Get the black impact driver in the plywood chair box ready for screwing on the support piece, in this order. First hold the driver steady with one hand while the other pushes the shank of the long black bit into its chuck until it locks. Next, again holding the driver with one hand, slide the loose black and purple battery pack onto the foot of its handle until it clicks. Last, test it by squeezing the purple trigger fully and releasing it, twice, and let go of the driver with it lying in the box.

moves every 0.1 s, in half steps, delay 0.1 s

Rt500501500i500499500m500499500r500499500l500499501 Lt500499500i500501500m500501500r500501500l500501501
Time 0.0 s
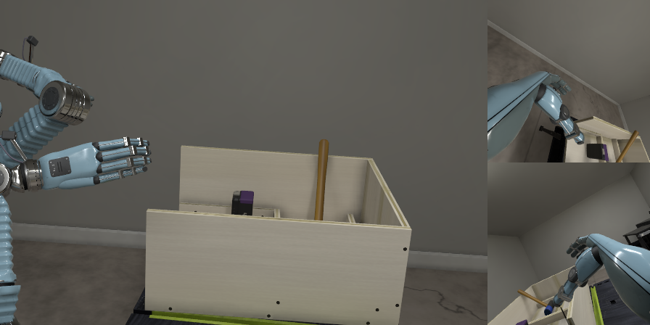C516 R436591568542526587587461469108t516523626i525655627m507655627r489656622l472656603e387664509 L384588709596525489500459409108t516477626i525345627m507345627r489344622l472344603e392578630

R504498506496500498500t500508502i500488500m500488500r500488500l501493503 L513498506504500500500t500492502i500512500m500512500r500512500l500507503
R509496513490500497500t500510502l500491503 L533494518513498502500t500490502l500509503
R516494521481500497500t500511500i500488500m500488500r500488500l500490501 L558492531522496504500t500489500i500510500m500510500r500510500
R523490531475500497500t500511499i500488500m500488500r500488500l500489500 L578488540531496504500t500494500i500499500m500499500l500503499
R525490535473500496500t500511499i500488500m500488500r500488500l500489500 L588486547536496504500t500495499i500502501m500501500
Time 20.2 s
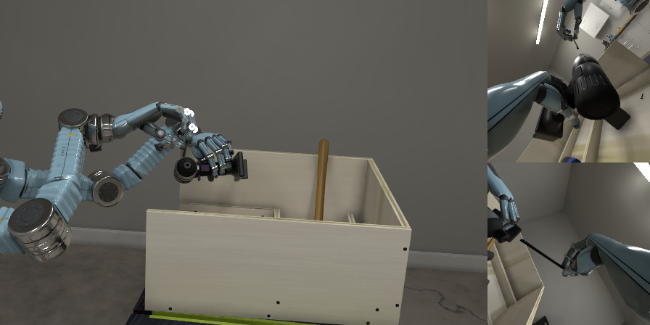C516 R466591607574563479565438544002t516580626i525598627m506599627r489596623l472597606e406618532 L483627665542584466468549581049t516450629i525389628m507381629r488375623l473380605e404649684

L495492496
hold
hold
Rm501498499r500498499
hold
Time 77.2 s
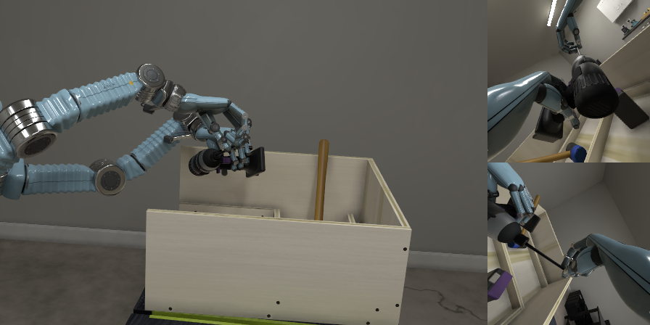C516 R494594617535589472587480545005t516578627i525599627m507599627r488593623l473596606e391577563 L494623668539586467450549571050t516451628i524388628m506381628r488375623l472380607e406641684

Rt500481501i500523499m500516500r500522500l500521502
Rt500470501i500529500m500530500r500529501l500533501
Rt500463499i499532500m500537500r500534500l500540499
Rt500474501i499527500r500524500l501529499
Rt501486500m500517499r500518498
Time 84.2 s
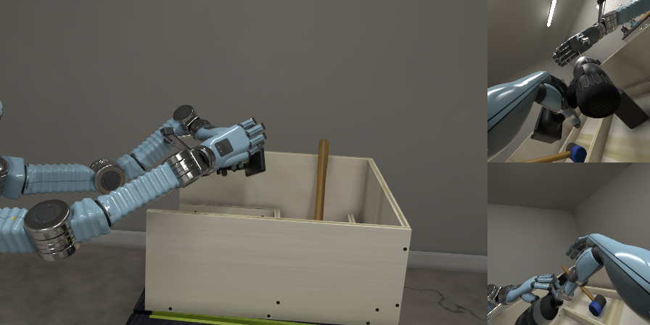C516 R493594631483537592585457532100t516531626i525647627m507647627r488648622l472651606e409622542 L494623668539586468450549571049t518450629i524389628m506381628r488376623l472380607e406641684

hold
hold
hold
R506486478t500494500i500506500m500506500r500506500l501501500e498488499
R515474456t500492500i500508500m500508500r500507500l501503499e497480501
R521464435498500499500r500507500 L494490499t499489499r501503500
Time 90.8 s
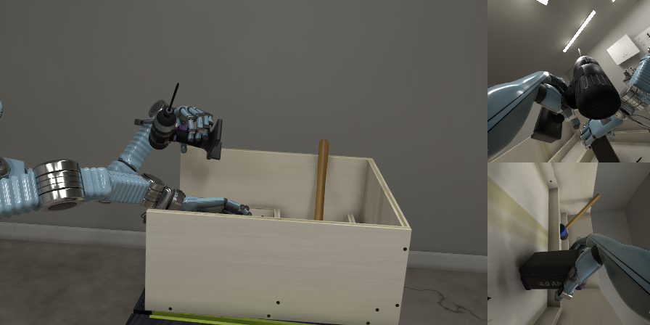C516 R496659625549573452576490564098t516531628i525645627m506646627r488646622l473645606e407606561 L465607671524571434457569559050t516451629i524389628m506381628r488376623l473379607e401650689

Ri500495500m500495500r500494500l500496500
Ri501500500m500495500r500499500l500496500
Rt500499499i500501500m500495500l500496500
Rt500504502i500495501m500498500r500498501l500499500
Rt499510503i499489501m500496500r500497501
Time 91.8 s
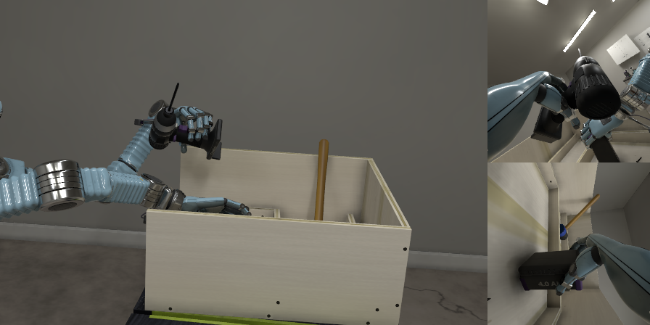C516 R496659625550572452576489564081t517541629i525639628m506639627r489639623l473638607e407606561 L465607672524571434457569558050t516451629i524389628m506381628r488376623l473380607e401650689

hold
R498494499
R498476499
R496452498 L496492498
R499426493503498499500 L495490493499502502500
R500412487508496502500 L494490484498504504500
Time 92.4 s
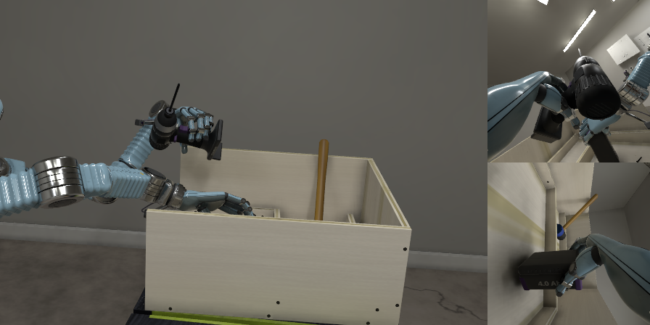C516 R497653625549573452576490564082t517540629i525639628m506639628r489639623l473638607e406604560 L465607671524571434457569559050t516451629i524389628m506381628r488376623l473380607e401650689

R509406473516490503500e485462457 L500492469495508506500
R514404462523484502500e486466442 L504494455491512509500
R518402453526482502500 L505494444490514511500
R517402451528480502500 L502492441488514510500
R515404447530478503500 L502492441488514510500
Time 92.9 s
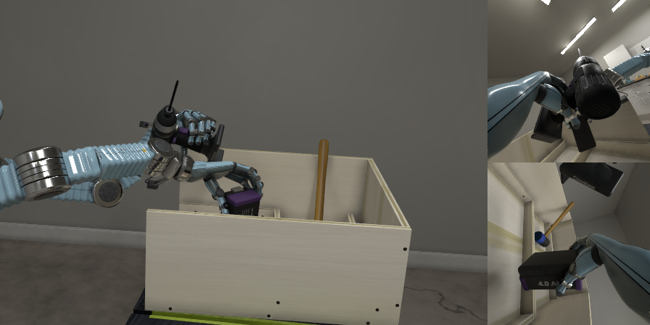C516 R501627616552582476567479572082t517540629i525639628m506639628r489639623l473638607e402595544 L466607658511567427459570558050t516451629i524389628m506381628r488376623l472380607e404651682

R514406444530480501500 L505494440488516512500
R511408441530480499500 L507494435487516514500
R507412439528478498500 L506494432487516514500
R506416434529478496500 L505496431488518512500
R501420434529478496500 L506496429488518512500
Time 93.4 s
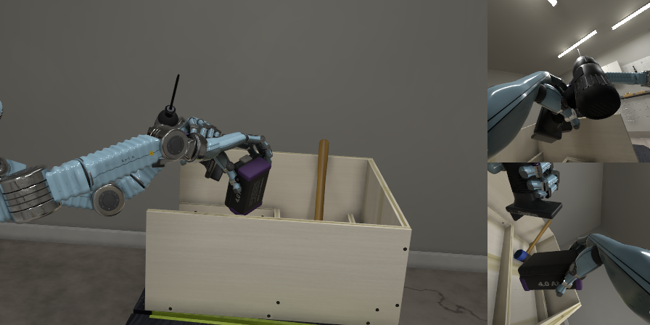C516 R505604601554584509551459576082t517540629i525639628m506639628r489639622l473638607e402603531 L468607640492558419460573556050t516451629i524389628m506382628r488376623l472380607e408653671

R493426441529480496500 L507494426487518514500
R482434455526482497500 L506494427487518514500
R469456485516488499500 L503496444488514510500
R463480511 L502494463492510507500
R473494518 L499494484
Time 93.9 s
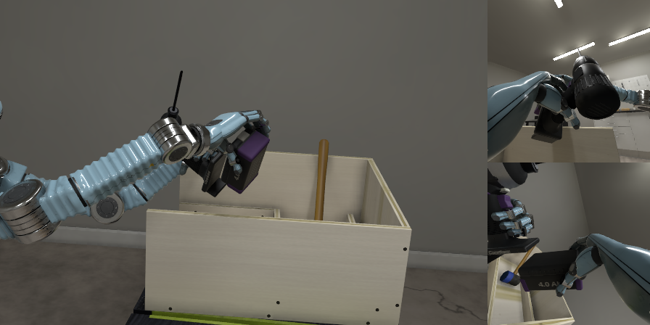C516 R501591593553579530540445573082t516540629i525639628m506639628r489639622l473638607e402608528 L469607623475548416461575554050t516451629i524389628m506382628r488376623l472380607e410654661

L497494496499500502500
R495494502 L496494503
R494492499
hold
hold
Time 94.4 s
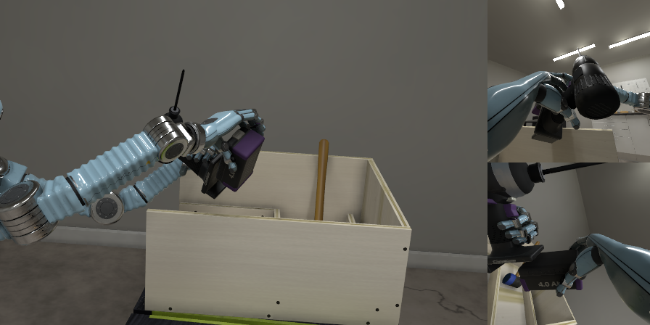C516 R499591595553579530540445574082t516540629i525639628m506639628r489639622l473638607e401608526 L469607622474546415461575553050t516451629i524389628m506382628r488376623l472380607e410654660

L496494500502500501500
Re495496496
R494492499503500499500 Le501498498
L497492501
hold
R494496499
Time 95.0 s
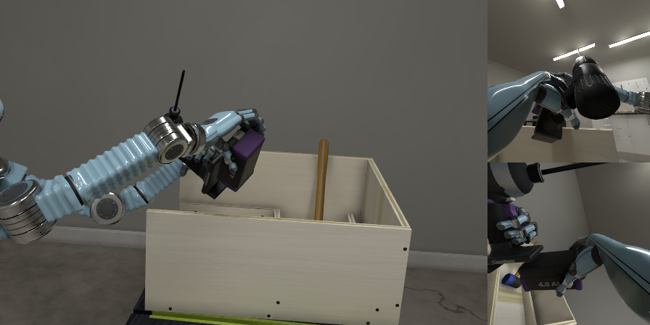C516 R499590595554579531540445573082t516540629i525639628m506639628r489639622l473638607e401607525 L469607622474547416461575554050t516451629i524389628m506382628r488376623l472380607e411654659

hold
R492498503
R483504512501500503500
R480516517500500504500
R481524522500500504500
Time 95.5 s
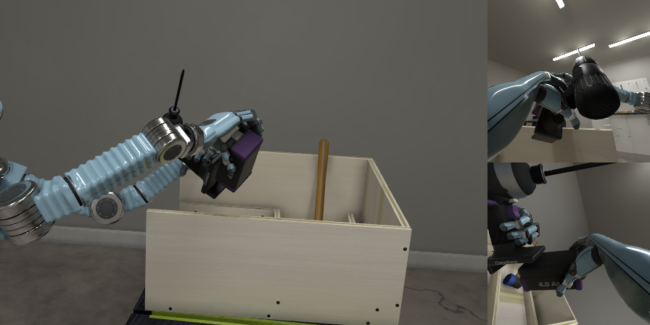C516 R498592596553579531541445573082t516540629i525639628m506639628r489639622l473638607e400607524 L469607622474547416461575554050t516451629i524389628m506382628r488376623l472380607e411654659

R484528523
R485530526
R484530523
R485528522
R488518516
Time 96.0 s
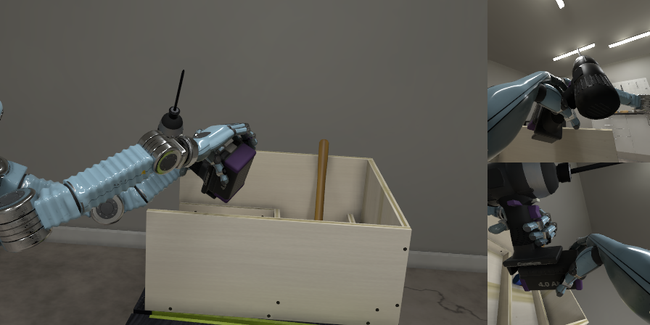C516 R495603603551581530542446573082t516540629i525639628m506639628r489639622l473638607e400610521 L469607622474547416461575554050t516451629i524389628m506382628r488376623l472380607e411654659

R489512513
R491508509
R488510512
R488508512
Lt500485500i500505498m500507498r500503499l500499499
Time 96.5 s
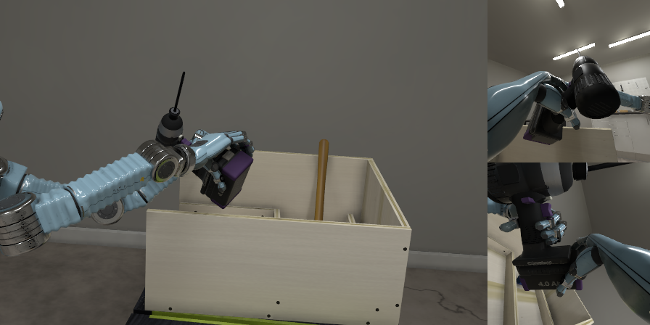C516 R494607606551580530542446573082t515540629i525639628m506639628r489639623l473638607e399611520 L469608622473547416461574554050t516452629i524390628m506382628r488377623l472381607e411654660

hold
hold
R492494503
R495488497
R496484494
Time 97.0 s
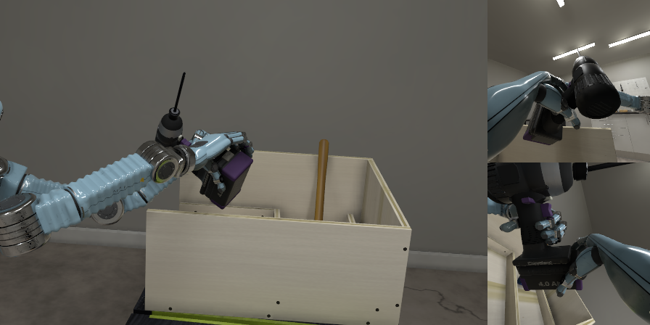C516 R494607606550581531542446573082t516540629i525639628m506639628r489639622l473638607e400611520 L469608622473547416461574554049t517451629i524390628m506382628r488377623l472380606e411654660

R496482494
R495486496
hold
hold
R496494498500500500500t500506500i500493501m500496500r500498500
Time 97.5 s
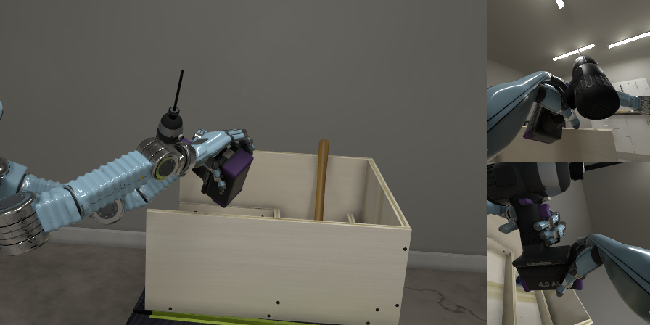C516 R494605605551581530542446573082t516540629i525639628m506639628r489639622l473638607e400611521 L469607622473547416461575554049t515450629i524389628m506382628r488376622l472379606e411654659

Rt499500500i499500500m499500500r499500500
Rt500499501i500502500m500502500r500502500l500502500
Rt500498500i500504500m500504500r500504500l500505500
Rt501496500i500512500m500511499r501512500l500510501
Rt500485497i500513500m500515500r500511500l500516496 L496488500501500498500
Rt500485497i500511500m500511500r500509500l499514494
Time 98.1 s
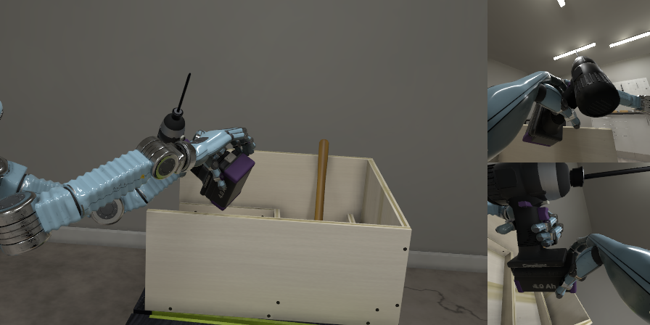C516 R494604605551580530542446573096t516535629i525648628m506647628r489648623l472647607e400611521 L469608622473547416460574554048t517450629i524389628m506383628r488378622l472380606e411654659

Rt500489498i500505499r500505500l500505498 L495488502
Rt500496499l500501500
Rr500502500
hold
hold
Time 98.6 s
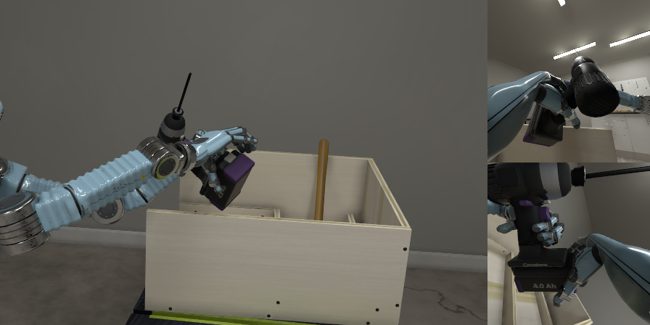C516 R494605605551581530542446573108t516524626i525656627m506655628r489656623l472656603e400611521 L469608622473547416460574555048t517450629i524389628m506383628r488378622l472380606e411654659

Rt500499500
Rl500500501
hold
hold
R497486492
R501468480
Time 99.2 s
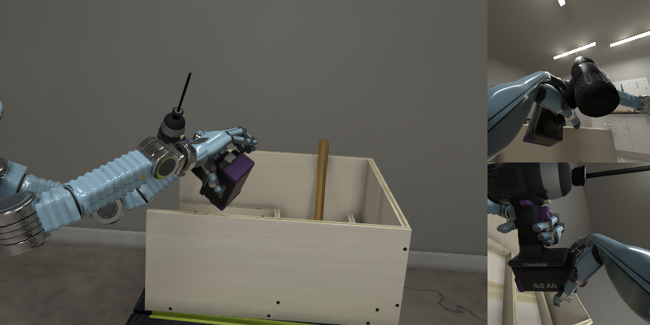C516 R494604604551581530542446573108t516523626i525656627m506655628r489656623l472655604e400611521 L469608622473547416460574555048t517450629i524389628m506383628r488378622l472380606e411654659

R506450470e496484507 L497494505503500495500
R509438462e499476515 L498502513507498490500
R507446468 L502512523514498485500
R501472485 L506524534523498480500
L508528542527498477500
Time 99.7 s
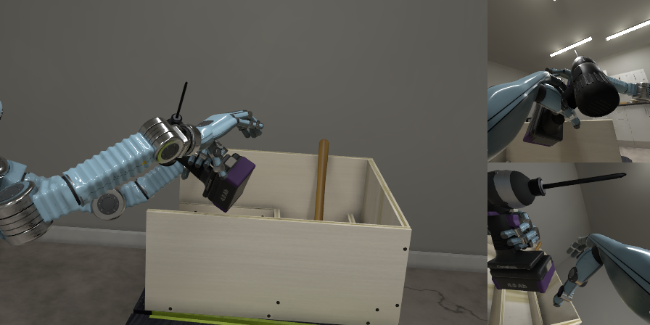C516 R497593597551581530542446573108t516523626i525656627m506655628r489656623l472655604e400607524 L471613627478559422465570562048t517450629i524389628m506383628r488378622l472380606e411649664

L509528545527496477500
L508528544527496477500
L507530541529496476500
L507530541529498476500
R496498500 L507528541527498476500
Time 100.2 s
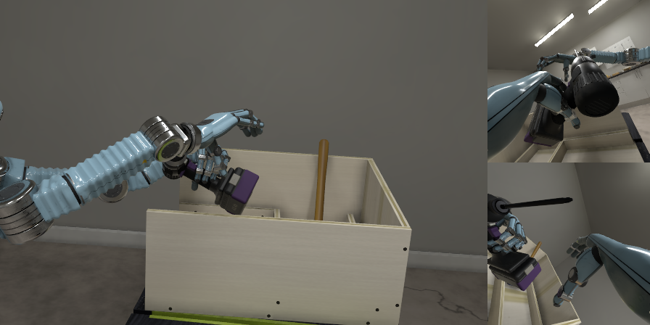C516 R497593597551581530542446573108t516523626i525656627m506655628r489656623l472655604e400607524 L475626639493580441476556579048t517450629i524389628m506382628r488378623l472380606e410640674

L505532540527498476500
L504536538527496477500
L503538535528498478500
L501540534528498478500
L499542533527498477500
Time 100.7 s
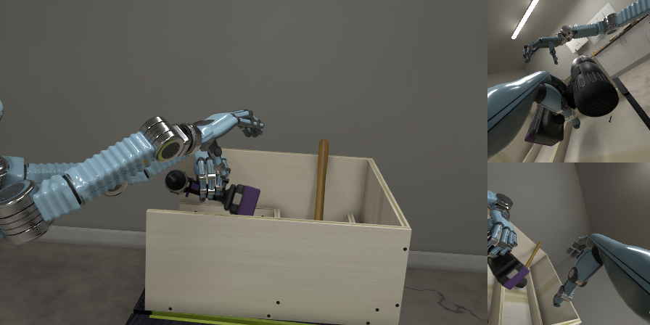C516 R497593597551581530542446573108t516523626i525656627m506655628r489656623l472655604e400607524 L478640650511593465483536592048t517450629i524389628m506382629r488378623l472380606e408639679

R496496500 L498546532527500477500
L497548530527500477500
L497550530528500478500
L498552528523500480500
L497558521517500484500
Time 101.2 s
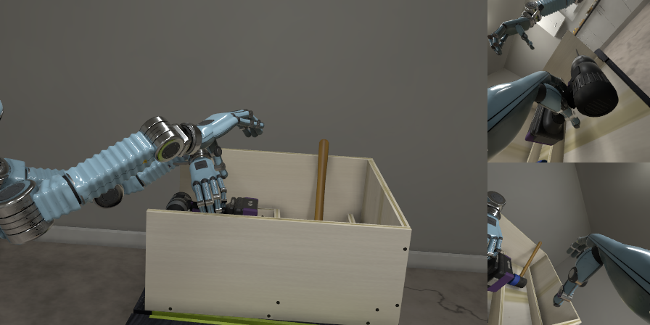C516 R497593597551581530542446573108t516523626i525656627m506655628r489656623l472655604e400607524 L480658660529595491487513598048t517449629i524388628m507381629r488377623l472380606e404651683

L497556512508500488500
L496542505
L496518500498500495500
L494498499
hold
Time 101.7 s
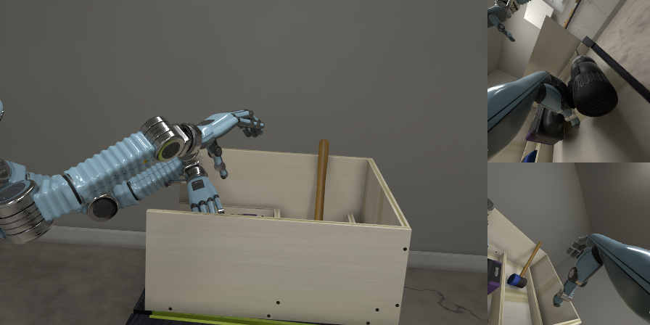C516 R497593597551581530542446573108t516523626i525656627m506655628r489656623l472655604e400607524 L480670662534594496488509599048t516449629i524388628m507381629r489377623l472380606e400659684

hold
hold
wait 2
L496484500
L496482500
L496484500
